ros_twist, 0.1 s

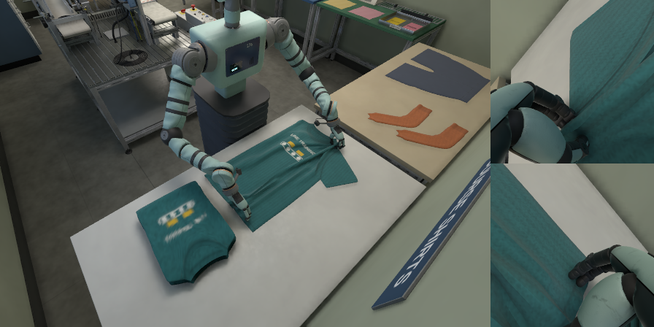R 511 -346 13, 2 0 -100, 100 0 2, 63, tips 12 2 104, 18 77 105, 4 78 105. L 516 264 11, 2 0 -100, -100 0 -2, 10, tips 14 -34 100, 17 -53 103, 4 -61 103. Base. Camera 884 -634 928, -48 39 -78, 63 78 0

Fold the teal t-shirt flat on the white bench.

right_twist: {linear: {x: 0.000, y: 0.000, z: 0.000}, angular: {x: 0.00, y: 0.00, z: 0.00}}
right_gripper: {position: 0.073}
right_thumb: {thumb_x: 0.000, thumb_y: 0.000, thumb_z: 0.000}
right_index: {index_x: 0.000, index_y: 0.000, index_z: 0.000}
right_middle: {middle_x: 0.000, middle_y: 0.000, middle_z: 0.000}
left_twist: {linear: {x: 0.000, y: 0.000, z: 0.000}, angular: {x: 0.00, y: 0.00, z: 0.00}}
left_gripper: {position: 0.012}
left_thumb: {thumb_x: 0.002, thumb_y: 0.026, thumb_z: 0.002}
left_index: {index_x: 0.000, index_y: 0.000, index_z: 0.000}
left_middle: {middle_x: 0.006, middle_y: 0.003, middle_z: 0.010}
cmd_vel: {linear: {x: 0.000, y: 0.000}, angular: {z: 0.00}}
